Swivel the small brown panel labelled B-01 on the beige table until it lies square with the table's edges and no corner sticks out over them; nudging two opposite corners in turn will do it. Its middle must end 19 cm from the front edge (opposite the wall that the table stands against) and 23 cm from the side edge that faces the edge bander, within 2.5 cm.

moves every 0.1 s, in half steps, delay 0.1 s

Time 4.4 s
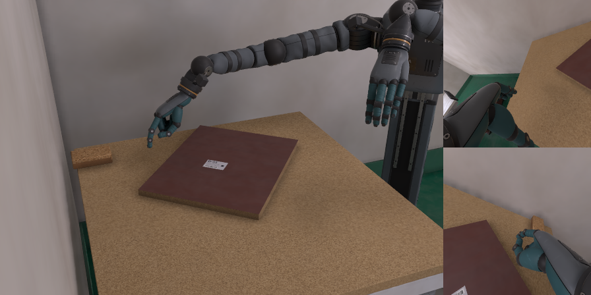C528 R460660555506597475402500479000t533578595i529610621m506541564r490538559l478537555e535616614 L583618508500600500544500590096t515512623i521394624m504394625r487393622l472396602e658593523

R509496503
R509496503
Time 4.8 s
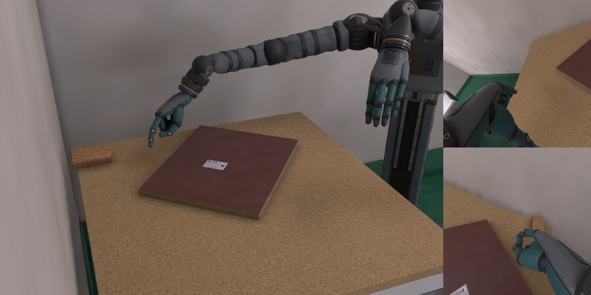C528 R460660555506597475402500479000t533578595i529610621m506541564r490538559l478537555e534616616 L583618508500600500544500590096t515512623i521394624m504394625r487393622l472396602e658593523

hold
R505514498496504499500
R505530493491508495500
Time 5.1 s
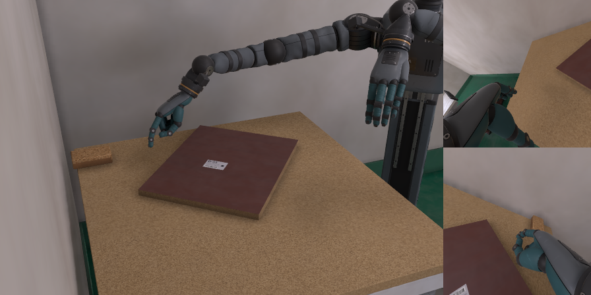C528 R460660555506597475402500479000t533578595i529610621m506541564r490538559l478537555e534616616 L583618508500600500544500590096t515512623i521394624m504394625r487393622l472396602e658593523

R503538491489508494500
R506538489489508494500
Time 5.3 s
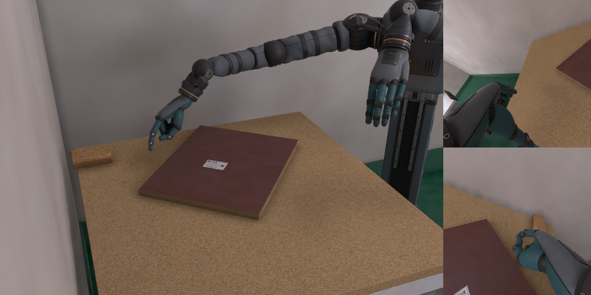C528 R460664554507596472402502482000t533578595i529610621m506541564r490538559l478537555e535618614 L583618508500600500544500590096t515512623i521394624m504394625r487393622l472396602e658593523

R509538493
R514538497498502499500
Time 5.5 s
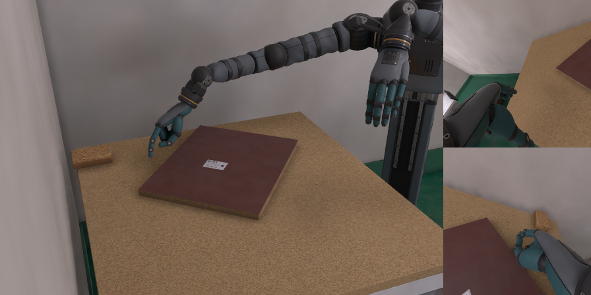C528 R460668553508594468401504485000t533578595i529610621m506541564r490538559l478537555e536619612 L583618508500600500544500590096t515512623i521394624m504394625r487393622l472396602e658593523

R520528497
R525516495
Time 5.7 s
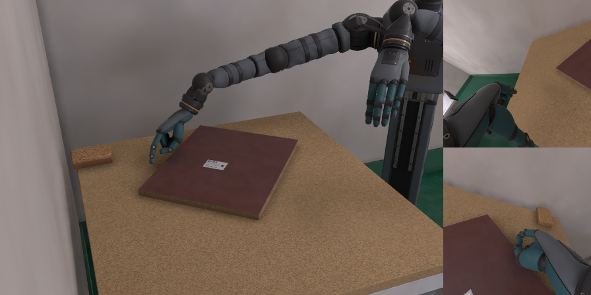C528 R461673552509594467401504485000t533578595i529610621m506541564r490538559l478537555e536621612 L583618508500600500544500590096t515512623i521394624m504394625r487393622l472396602e658593523

R528506493
R531500492
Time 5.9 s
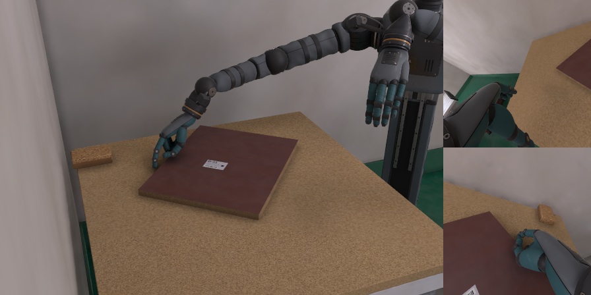C528 R463675551509594467401504485000t533578595i529610621m506541564r490538559l478537555e536623614 L583618508500600500544500590096t515512623i521394624m504394625r487393622l472396602e658593523

R529496490503498499500
R530494483505494498500
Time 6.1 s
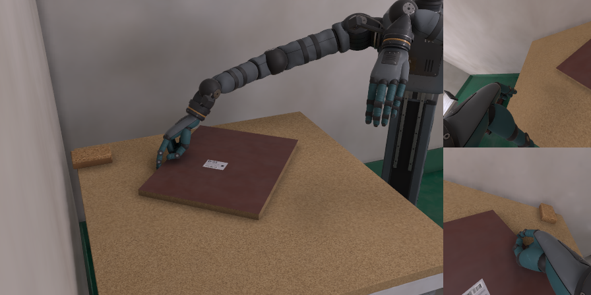C528 R466675550508594467401504485000t533578595i529610621m506541564r490538559l478537555e536624616 L583618508500600500544500590096t515512623i521394624m504394625r487393622l472396602e658593523

R538492473506492496500
R549492467507490494500i502496502e501494481
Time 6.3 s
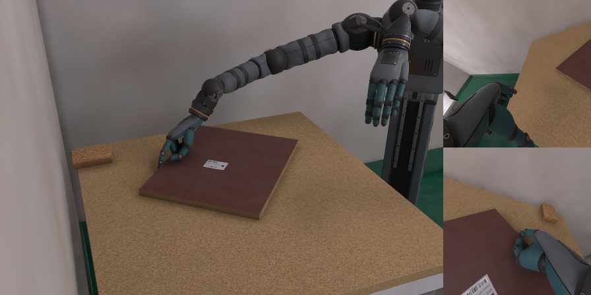C528 R468675549509595469401505485000t533578595i527615619m506541564r490538559l478537555e536624617 L583618508500600500544500590096t515512623i521394624m504394625r487393622l472396602e658593523

R560492460507486494500i502492504e501494481
R565490456508484495500i503490505
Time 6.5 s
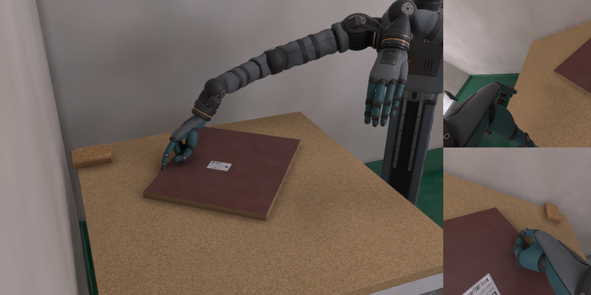C528 R472675546512595472402507482000t533578595i526617618m506541564r490538559l478537555e536623616 L583618508500600500544500590096t515512623i521394624m504394625r487393622l472396602e658593523

R568490455509484493500i503489505
R568490459509484493500i504491504
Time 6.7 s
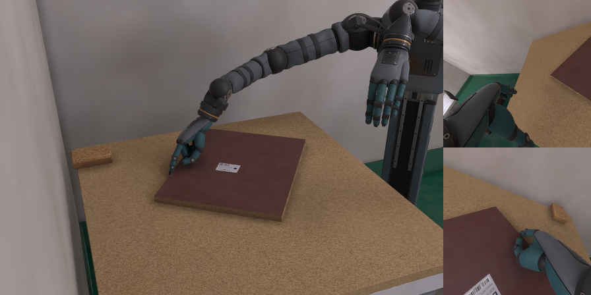C528 R478674542515596476403510478000t533578595i527617619m506541564r490538559l478537555e536622614 L583618508500600500544500590096t515512623i521394624m504394625r487393622l472396602e658593523

R566492465511484493500i504491504
R568492466509484493500i504490504
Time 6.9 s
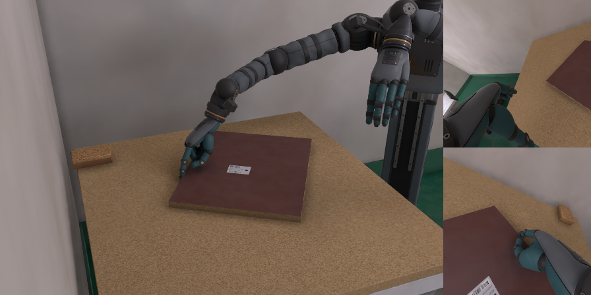C528 R485673538519596480404513474000t533578595i528615619m506541564r490538559l478537555e536622612 L583618508500600500544500590096t515512623i521394624m504394625r487393622l472396602e658593523

R570492466509484493500i503489504
R572492467509484493500i502489503
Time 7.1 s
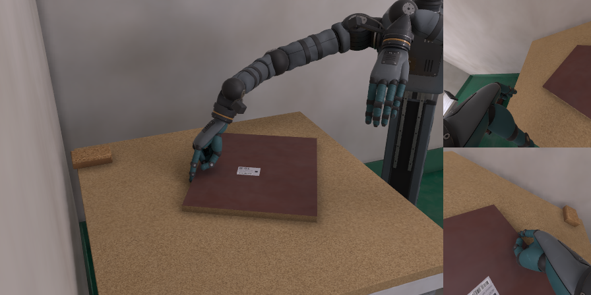C528 R491673535522596485406517470000t533578595i529615620m506541564r490538559l478537555e537622610 L583618508500600500544500590096t515512623i521394624m504394625r487393622l472396602e658593523

R573492470511484493500
R575492470511484493500i501490503
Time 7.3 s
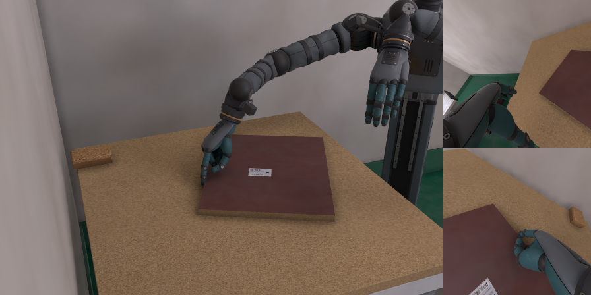C528 R498672532525596489408520467000t533578595i530612621m506541564r490538559l478537555e538622608 L583618508500600500544500590096t515512623i521394624m504394625r487393622l472396602e658593523

R574490472509484493500i500488503
R573490476510484491500i500487504
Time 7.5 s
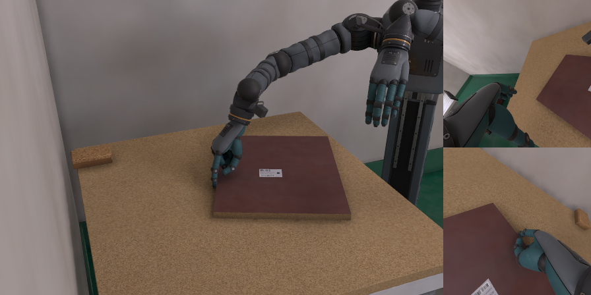C528 R505672529527596495410523464000t533578595i530612620m506541564r490538559l478537555e538623605 L583618508500600500544500590096t515512623i521394624m504394625r487393622l472396602e658593523

R567492480509486493500e510496472
R559494484507488494500i500489503e507492475
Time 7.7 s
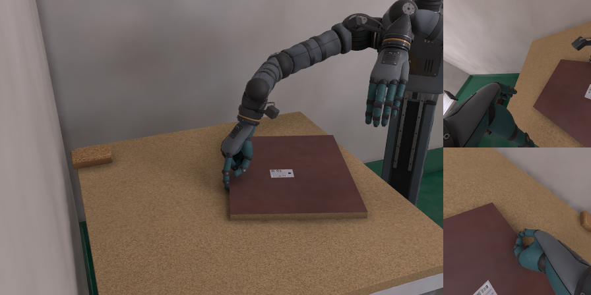C528 R512671527530595500412527460000t533578595i529609621m506541564r490538559l478537555e539623602 L583618508500600500544500590096t515512623i521394624m504394625r487393622l472396602e658593523

R552494487505490493500i500490503
R544494491505490493500
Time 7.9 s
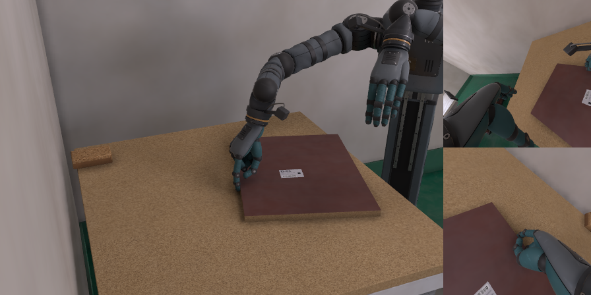C528 R517670525531595503414530458000t533578595i529609621m506541564r490538559l478537555e540622600 L583618508500600500544500590096t515512623i521394624m504394625r487393622l472396602e658593523

R533496493
R525496495503494497500i501492502
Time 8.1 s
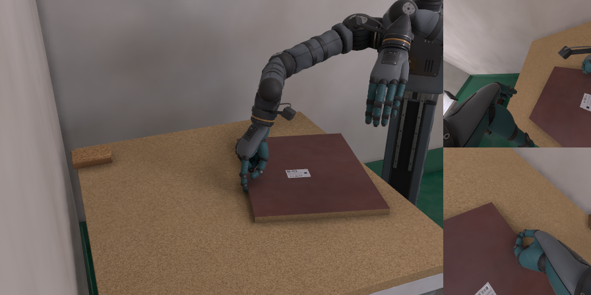C528 R521670524533594506416532457000t533578595i529608622m506541564r490538559l478537555e540621599 L583618508500600500544500590096t515512623i521394624m504394625r487393622l472396602e658593523

R520496497
R513498499
